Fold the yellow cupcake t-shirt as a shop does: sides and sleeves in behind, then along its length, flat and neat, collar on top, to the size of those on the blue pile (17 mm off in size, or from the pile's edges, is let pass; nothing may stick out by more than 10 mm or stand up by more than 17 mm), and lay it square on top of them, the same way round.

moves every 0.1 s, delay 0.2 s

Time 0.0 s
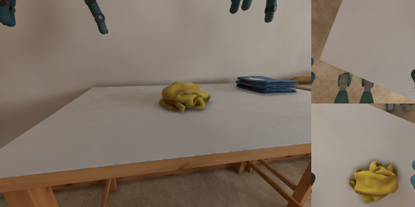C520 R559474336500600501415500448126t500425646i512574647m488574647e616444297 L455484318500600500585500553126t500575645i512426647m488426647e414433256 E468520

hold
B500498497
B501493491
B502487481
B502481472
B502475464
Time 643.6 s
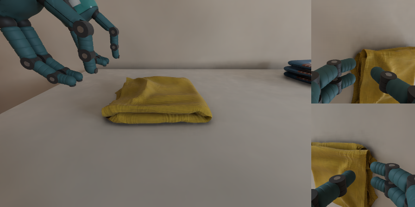C529 R468512300542590507409542499020t500481645i512518647m488518647e514439286 L468512338542590509591458500020t500519646i512482647m488482647e387459283 E500529

R504488502500500509500 L504487499500500509500
R504490501500500507500 L504490499499500507500
R502495500500500504500 L502494499499500504500
L501498500500500502500
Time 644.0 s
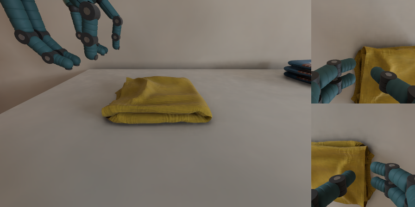C529 R470506301528596507404528500020t500481645i512518647m488518647e524432290 L469506337529595509596471500020t500519646i512482647m488482647e393454287 E500529

hold
hold
hold
hold
R507501501499500498500t500505500i500495500m500494500e501498500 L507502500500500497500t500495500i500505500m500505500e501499501
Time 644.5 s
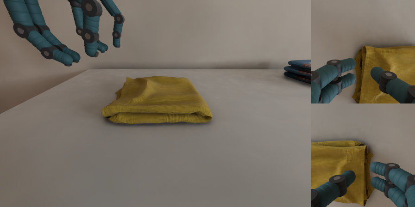C529 R470506301526596507404526500020t500481645i512518647m488518647e527431291 L470505337526596509597474500020t500519646i512482647m488482647e395452289 E500529

R515503503499500495500e503499501 L515503501500500494500
R521504504499501493500t500505500i500495500m500494500e504500502 L520504501500501493500t500495500i500505500m500505500
R523505504498501492500t500505500i500495500m500494500e507501503 L523505501499501492500t500495500i500505500m500505500
R525506503498501491500t500505500i500495500m500494500e505502503 L526507501499500491500t500495500i500505500m500505500
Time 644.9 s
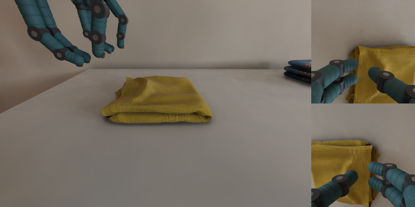C529 R474506302531595506405531500012t500485645i512514647m488513647e528430291 L474506338531595509595469500012t500515646i512486647m488486647e395452289 E500529

R527508504498501491500t500505500i500495500m500494500 L527508502500500491500t500495500i500505500m500505500
R529508504498501490500t500505500i500495500m500495500 L529509502500500490500t500495500i500505500m500505500
R531508505498501489500t500505500i500495500 L531508502500500489500t500495500i500505500m500505500
R532510505498500490500t500504498i500497498m500496498 L532509501499500490500t500495498i500504498m500504498
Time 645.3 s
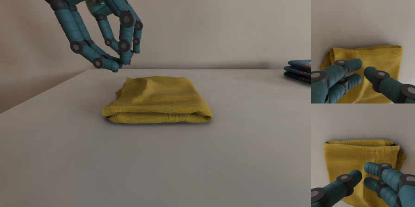C529 R486509303543590503410543500000t500491645i512509647m488507647e531432293 L486509338543590507590457500001t500509646i512491647m488491647e399457292 E500529

R534510506499501492500t500509496i500492497m500491496e512502505 L534510501499501492500t500490495i500508496m500508496
R535509507499501494500t500514493i500488495m500487494e515500505 L536510502499501493500t500485492i500512494m500512494
R536510506498501494500i500490496m500489495e518502506 L537510502499501494500t500487494i500510496m500510496
R534511506498501495500t500505498i500496499m500495498e519503506 L534510502500500494500t500495498i500504499m500505499
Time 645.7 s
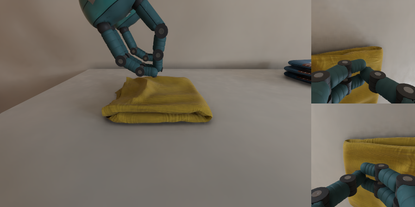C529 R501513306555584500416555500000t500495644i512504645m488503646e535433295 L501513339555583506583445500000t500504644i512496645m488496645e404463295 E500529

R532512506498501495500t500499500i500501500m500499500 L531512501500500495500t500500501i500500501m500500501
R527512504499501495500t500501500m500499500 L527514501499501495500m500501500
R522514502499501495500t500501500 L523514500499501495500
R517516501 L517516500t500499499
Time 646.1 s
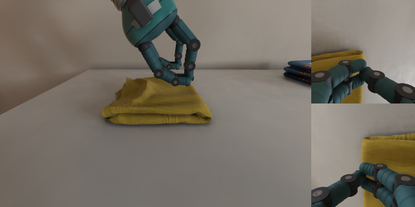C529 R515518308561579497421561500000t500495645i512504646m488503646e543435298 L515518339562579504579438499000t500504645i512496646m488496646e414470299 E500529

R514518500i500499500 L512518500
R510519500 L509519500
R507518500e500507502 L507518500t500494498i500505498m500504498
R504511500t500504498i500496499m500495498e499504501 L504511500t500488495i500509496m500509496
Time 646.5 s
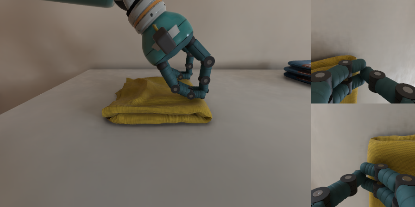C529 R523526309564577496423564500000t500495645i512504646m488503647e547439299 L523526339564577503577436499000t500505645i512496647m488496646e420475300 E500529

Rt500511494i500492496m500490495 L501504500t500484491i500513494m500513494
Rt500516491i500488494m500487493
Rt500515492 Li500512494
Rm500488494
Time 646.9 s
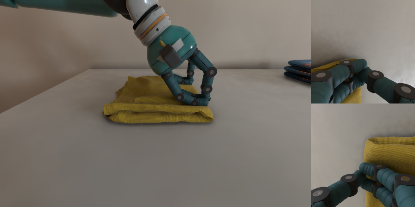C529 R524529309564577496423564500000t500496644i512503646m488502646e547441300 L524529340564576503577436499000t500502644i512497646m488498646e422478301 E500529

R500503500t500513493 L500502500
R500505500 L500505500
R500507500 L500507500
R500507500 L500507500
R500507500 L500507500
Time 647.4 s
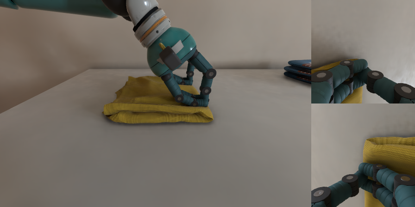C529 R524530309564577496423564500000t500498644i512502645m488501646e547442300 L524530340564577503577436499000t500502644i512498646m488498646e422479300 E500529

R500506500 L500506500
R501506500 L500506500
R501506500 L500507501
R501506500 L500508501
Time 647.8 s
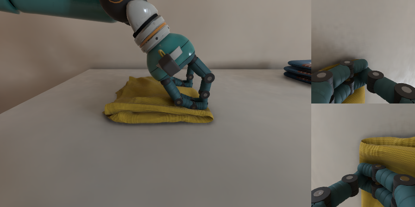C529 R524532309564577497423564500000t500497644i512501645m488500645e547443301 L524532340564576504576436499000t500502644i512498646m488499645e422480300 E500529

L500508500
L500508500
R502506500
hold
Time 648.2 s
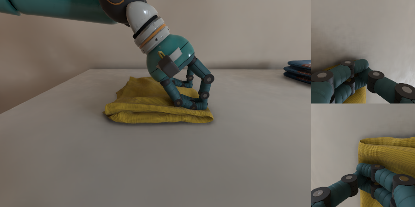C529 R524532309564577497423564500000t500496644i512500644m488499645e547444301 L524533340564576504576436499000t500503644i512499645m488500645e423480301 E500529

Lt500485492
hold
R502501500 L501503500
R502490500499501499500 L501491499
R501481498 L501482497499500500500
R500480493 L501480494
R500486488500500499500 L500485488
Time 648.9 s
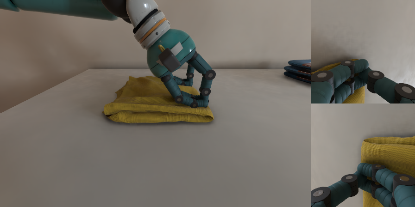C529 R524529309564577495423564500000t500497644i512501645m488500645e547442300 L524530339564577503577436500000t500502644i512499646m488499645e422479300 E500529

R500496482 L500495481
R500506481e495500499 L500506480
R500517487e491506501 L501517487
R500520495t500506497i500497499m500497498e493511503 L500520495t500496498i500503499m500503499
